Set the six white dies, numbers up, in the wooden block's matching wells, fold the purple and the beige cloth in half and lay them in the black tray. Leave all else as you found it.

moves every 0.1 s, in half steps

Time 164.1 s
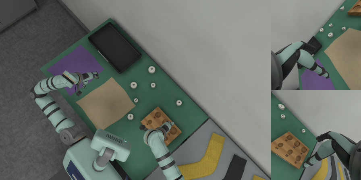C572 R534833301500600500577500563081t513490603i518589604m503590605e545805218 L435845371500600500423500437081t513510603i518411604m503410605e360849356

R499498496 L499496496
R497488495 L497488495e498490498
R495468493502500498500e491472494 L495470495502500500500e490468492
R495456493e484456491 L495458493e485448487
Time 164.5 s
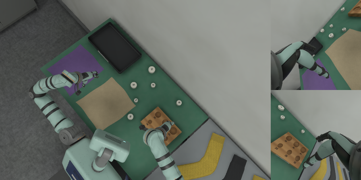C572 R534828300501600500577499563081t513490603i518589604m503590605e544802217 L434841371500600501423500437081t513510603i518411604m503410605e359846355

R497462495e489458494 L497462495e487448488
R504482499500500502500e496476501 L502478500e495464495
R509502504498500502500 L507496503498500500500
hold
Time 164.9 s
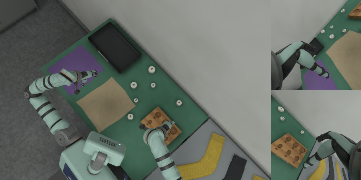C572 R534826300500600499577500563081t513490603i518589604m503590605e542795216 L434838371500600500423499437081t513510603i518411604m503410605e357838353

hold
hold
hold
R515494483
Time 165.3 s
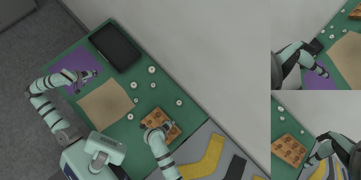C572 R535826300500600500577500563081t513490603i518589604m503590605e542796216 L435838371500600500423500437081t513510603i518411604m503410605e357838353

R537494470
R557494456
R569492446
R574490439
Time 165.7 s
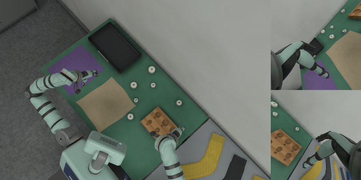C572 R548825291500600500577500564081t513490603i518589604m503590605e545799206 L435838371500600500423500437081t513510603i518411604m503410605e357838353

R574490439502500500500
R574492441
R576492440
R576492440
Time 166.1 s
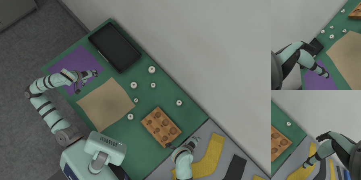C572 R565824278500600501577500564081t513490603i518589604m503590605e547805193 L435838371500600500423500437081t513510603i518411604m503410605e357838353

R574492441
R572492441
R567492446e495506473
R550494462e477476478
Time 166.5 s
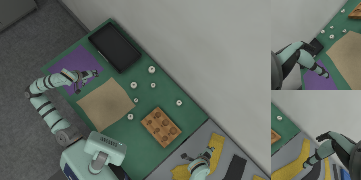C572 R580823267499600501577500564081t513490603i518589604m503590605e547809185 L435837371500600500423500437081t513510603i518411604m503410605e357838353

R529494474e462454483
R515494483e472466491
Re490486500
hold
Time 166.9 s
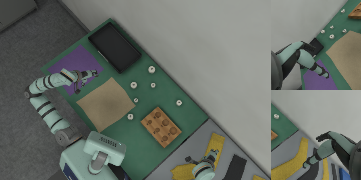C572 R583822264500600501577500564081t513490603i518589604m503590605e541802182 L435838371500600500423500437081t513510603i518411604m503410605e357838353

hold
hold
hold
hold
L502498500
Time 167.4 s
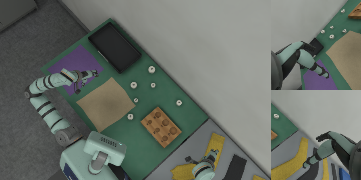C572 R583822264500600501577500564081t513490603i518589604m503590605e541802182 L435838371500600500423500437081t513510603i518411604m503410605e357838353

L504502501498500498500e507504507
L507508505497498496500e510508508
L512512508495498497500e508514511
L516514509493500495500e513512512
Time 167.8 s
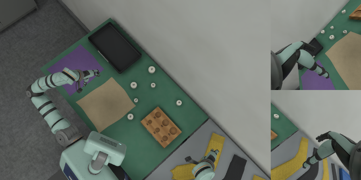C572 R583822264500600501577500564081t513490603i518589604m503590605e541802182 L437840373502600497423499436081t513510603i518411604m503410605e359840355

L520516510493500493500e517516515
L527522511491498494500e520520518
L533524514491500494500e522520520
L539526513491500494500e527518521
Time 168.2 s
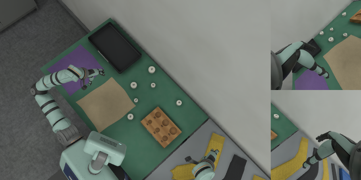C572 R583822264500600501577500564081t513490603i518589604m503590605e541802182 L443845375506599490423498436081t513510603i518411604m503410605e362844358

L543530512491500494500e529520523
L551530510491502494500e534520526
Re500498502 L556528507491502494500e540518527
Re501500504 L560530504493502495500e544516526
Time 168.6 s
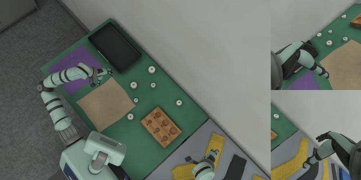C572 R583822264500600501577500564081t513490603i518589604m503590605e541802182 L456853378509598482423496437081t513510603i518411604m503410605e370848364

L564530502495504497500e548510525
L567528499495506497500e550506525
L568524495e554502524
L568520493500504498500e553494522
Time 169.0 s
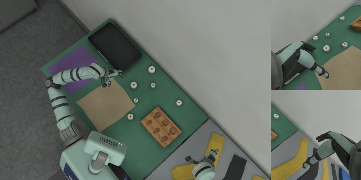C572 R584822264500600501577500564081t513490603i518589604m503590605e541802182 L469859378509597479421494439081t513510603i518411604m503410605e380848369

R497498496 L566520491502506500500e553490520
L562518492504506501500e553488518
L558514493506504501500e550484515
L552510494509502502500e547476511
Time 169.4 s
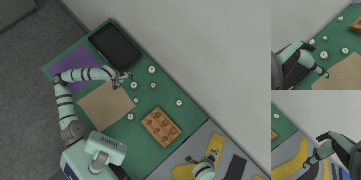C572 R584822264500600500577500564081t513490603i518589604m503590605e541803182 L485864377506598482418494442081t513510603i518411604m503410605e391844373

L544508497511502502500e542474508
L536506499511502502500e536474505
L531504502511502502500e529470502
L527500505513500502500e527468501
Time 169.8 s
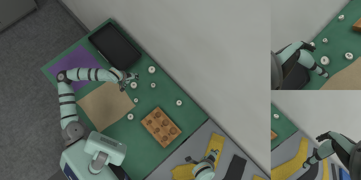C572 R583822264500600501577500564081t513490603i518589604m503590605e541802182 L493866378503599489418496443081t513510603i518411604m503410605e398837374

L522498506513500502500e527470501
L516496507511500502500e520476500
Re501498504 L509496506509500502500e516478497
L505496505508500500500e516482497
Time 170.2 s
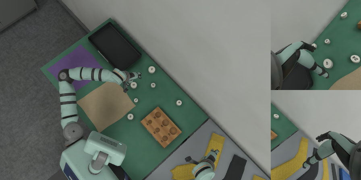C572 R583822264500600501577500564081t513490603i518589604m503590605e541802182 L496866380500600497418498443081t513510603i518411604m503410605e402831373

L503496505506498501500e510488498
L503494505504498501500e510488498
L500496502504500501500
L500496500
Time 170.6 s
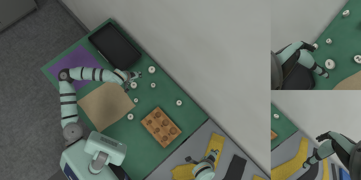C572 R584822264500600501577500564081t513490603i518589604m503590605e541802182 L497866381500600500418500442081t513510603i518411604m503410605e403828372

hold
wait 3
L497496496
L495494497
hold
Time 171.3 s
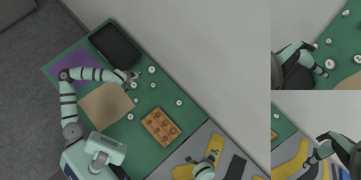C572 R584822264500600501577500564081t513490603i518589604m503590605e541802182 L497866381500600500418500442081t513510603i518411604m503410605e403828372

hold
hold
L500508498t500496501i500504501m500504500
L500520498t500490501i500510501m500510500
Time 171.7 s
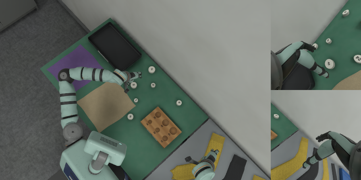C572 R583822264500600501577500564081t513490603i518589604m503590605e541802182 L497867381500600500418500442081t513508604i518413605m503412605e403829373

L498524498t500489501i500512501m500512500
L498524498500500498500t500487500i500512500m500512500
L500524498t500496500i500501500m500501500
L500524498t500486500i500508500m500504500
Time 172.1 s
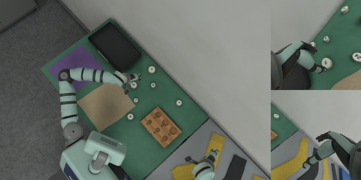C572 R583822264500600501577500564081t513490603i518589604m503590605e541802182 L497873381500600500418500442061t513496605i518424606m504423605e403831373

L498522498t500498500i500502500m500504500
L498522498t500489500i500507500
L500522500t500503500i500499500
L500520498
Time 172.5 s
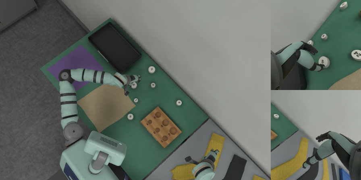C572 R583822264500600501577500564081t513490603i518589604m503590605e541802182 L497879381500600500418500442049t513490605i518429606m504427605e403832373

L498512498
L498502498
hold
hold
L498510500
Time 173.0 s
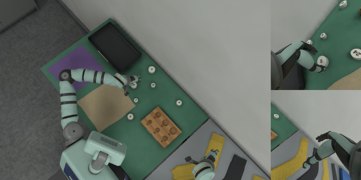C572 R583822264500600501577500564081t513490603i518589604m503590605e541802182 L497880381500600500418500442054t513494605i518427606m504428605e403833374

L498522500t500499500i500501500m500503500
L498524498t500493500i500507500m500508500
L498518498t500489500i500511500m500512500
L498508498t500490500i500511500m500511500
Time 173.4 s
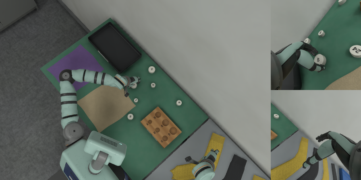C572 R584822264500600501577500564081t513490603i518589604m503590605e541802182 L497885381500600500418500442047t513491605i518431606m504432605e403835374

L498500498t500497500i500505500m500505500
Lt500498499i500503499m500501499
Lt501487497i500508498m500504498
Lt502476494i500514496m500508497
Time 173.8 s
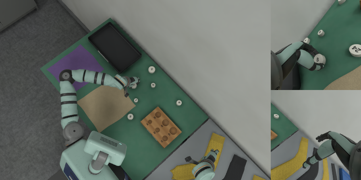C572 R583822264500600501577500564081t513490603i518589604m503590605e541802182 L497886381500600500418500442034t513485604i518439605m503438605e403835374

hold
L498492498t501481496i499512497m500508498
L498470498t501482496
L501446496
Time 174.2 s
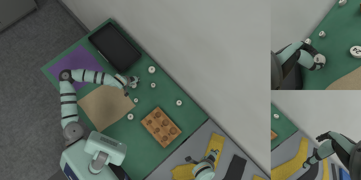C572 R583822264500600501577500564081t513490603i518589604m503590605e541802182 L496882381500600500418500442033t513484604i518440605m503439605e402834374

L513434481500504500500t501483496i499511498
L525434462500510500500i500510498
L543456440500516500500t500484497m501507499e551488502
L558482421500520500500e565492501
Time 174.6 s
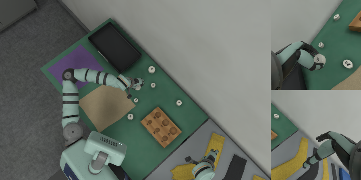C572 R583822264500600500577500564081t513490603i518589604m503590605e541802182 L504871371500600500413500450033t513484604i518440605m503438605e408831374

L565496414500524500500
L564496412500524500500
L562498412500524500500t501483496m500507498
L562496412500524498500t501481496i499511498
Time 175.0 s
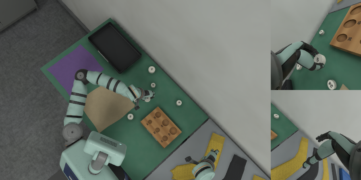C572 R584822264500600501577500564081t513490603i518589604m503590605e541802182 L519871352499600500406499466033t513484604i518440605m504439606e425831373

L562498412500524498500m500508498
L562498412500524498500t501482496
L562496412500524498500t501483496
L563496414500524500500t501484497i499510498m500507498
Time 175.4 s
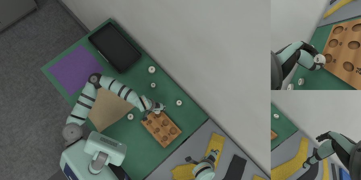C572 R584822264500600501577500564081t513490603i518589604m503590605e541802182 L533871333499600500401499484033t513484604i518440606m503439606e443832368

L561500417500524500500t501485497i499509498
L556506424500522498500m501506498
L537520448499514496500t501486497i500508498m501506498
L515528475500506498500
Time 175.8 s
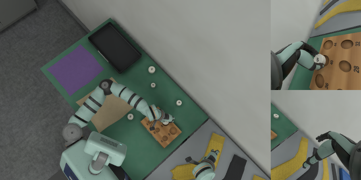C572 R584822264500600501577500564081t513490603i518589604m503590605e541802182 L544875319499600500400499497033t513485605i518440605m504439605e458835360

L502518491500502498500t501488498i500507498m500505498
Lt501489498i500506499
Lt501488498
Lt500487498i499507499
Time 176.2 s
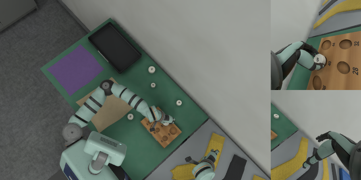C572 R584822264500600501577500564081t513490603i518589604m503590605e541802182 L544877319500600500400500498033t513485605i518440605m503439605e459836359

L498498500t500486497i499508498
hold
L496498503
hold
Lt501486497m501506498
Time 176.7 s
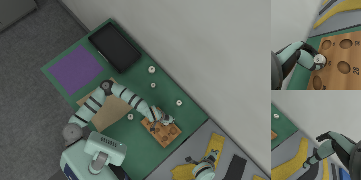C572 R584822264500600501577500564081t513490603i518589604m503590605e541802182 L544877319500600500400500498033t512485604i518440605m503439605e459837359

Lt501485497i500509498
hold
hold
hold
L498500498
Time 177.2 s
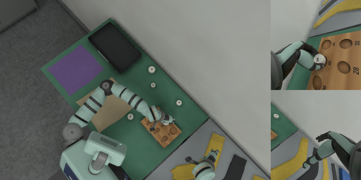C572 R584822264500600501577500564081t513490603i518589604m503590605e541802182 L544877319500600500400500498033t512485604i518440605m504439605e459837359

L498502498
L496502499
L496504499
L498504500
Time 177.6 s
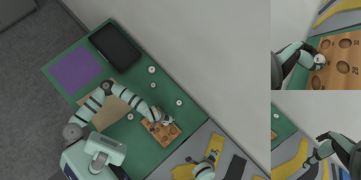C572 R584822264500600501577500564081t513490603i518589604m503590605e541802182 L544878319500600500400500498033t512485604i518440605m504439605e459837359

L498504500
L496504501
L498502500
hold
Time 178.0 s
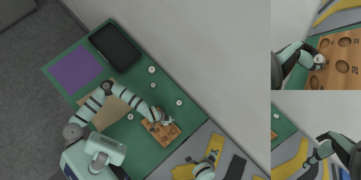C572 R584822264500600501577500564081t513490603i518589604m503590605e541802182 L544880319500600500400500498033t512485604i518440605m504439605e459838359

hold
Lt501488498i499506499m500505499
Lt500496500i500502500m500502500
Lt500501500i500499500m500499500
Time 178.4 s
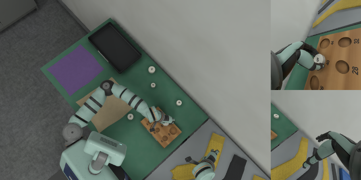C572 R584822264500600501577500564081t513490603i518589604m503590605e541802182 L544880319500600500400500498034t513486605i518439605m504438605e459838359

Lt500501500i500499500m500499500
L496498499t500502500i500498500m500498500
Lt500502500i500497500m500497500
Lt500505500i500493500m500495500
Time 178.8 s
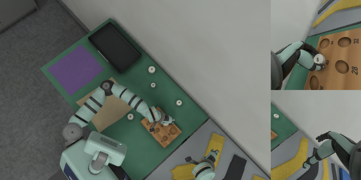C572 R584822264500600501577500564081t513490603i518589604m503590605e541802182 L544880319500600500400500498039t513488605i518437605m504436605e459838359

L498496500t500503500i500494500
Lm500497500
hold
Lm500499500
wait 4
L496496499
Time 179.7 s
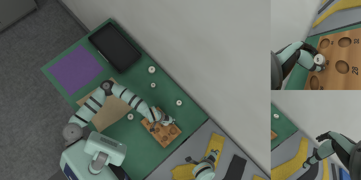C572 R584822264500600501577500564081t513490603i518589604m503590605e541802182 L544880319500600500400500498047t513491605i518432605m504432605e459838359

hold
hold
hold
L493472504
L484450511t500497500i500503500m500503500
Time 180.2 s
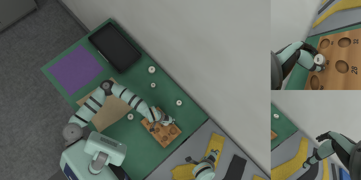C572 R584822264500600501577500564081t513490603i518589604m503590605e541802182 L544878319500600500400500498047t513491605i518432605m504432605e458837360

L460456532500496500500t500496500i500502500m500501500e463472521
L433472554500494500500t501488498i499508499m500504499
L419486567500492500500t500499500i500501500m500501500
L416494570500492502500t500491499i500507499m500505499
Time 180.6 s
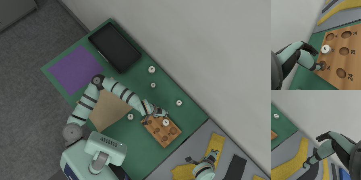C572 R584822264500600501577500564081t513490603i518589604m503590605e541802182 L532871329501600500400501494035t513483604i518437605m504435605e445832367

L414498570500492502500t499503501i500498501m500501501
L416498570498492502500i500499500
L416498570498492502500
L416500570500494502500t500502500
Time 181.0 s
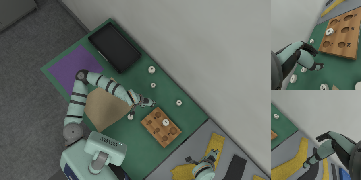C572 R584822264500600501577500564081t513490603i518589604m503590605e541802182 L516871342501600500401501489036t512485605i518436605m504436606e423832373

L423512564500494502500
L433526554500494502500
L460536532500496502500
L484538511
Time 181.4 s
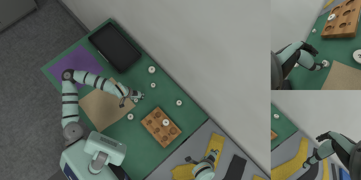C572 R583822264500600501577500564081t513490603i518589604m503590605e541802182 L500877355501600500401501484038t512486605i518436605m504436606e406834374

L496524503
hold
L498496498
hold
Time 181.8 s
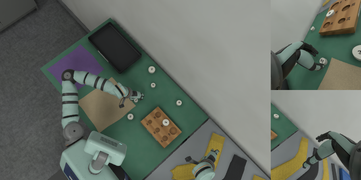C572 R584822264500600501577500564081t513490603i518589604m503590605e541802182 L500880356500600500401500484038t512486605i518436605m504436606e406835374

hold
hold
L500498498
hold
hold
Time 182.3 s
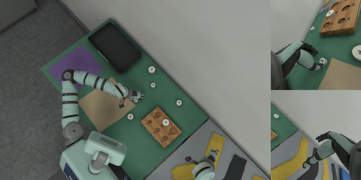C572 R584822264500600501577500564081t513490603i518589604m503590605e541802182 L500880356500600500401500484038t512486605i518436605m504436606e406835374

L500510498
L497524496t500497500i500502500m500504499
L497526496t500491500i500508500m500509499
L497520496t500487500i500512500m500513500
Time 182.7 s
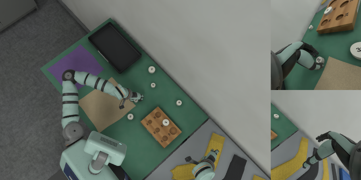C572 R584822264500600501577500564081t513490603i518589604m503590605e541802182 L500885355500600500401500484028t512481605i518440605m504441605e406837375

L497510496t500491500i500509500m500508500
Lt501493498i500504499m500502499
Lt502485494i499507497m500504497
L498498500t503476490i499513495m500508496
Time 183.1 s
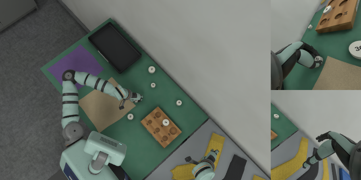C572 R583822264500600501577500564081t513490603i518589604m503590605e541802182 L500886355500600500401500484016t513474604i518447604m503444605e406837375

Lt502480493i499511496m500508497
Lt500486496i500509498
L500492498
L500472498i500509497
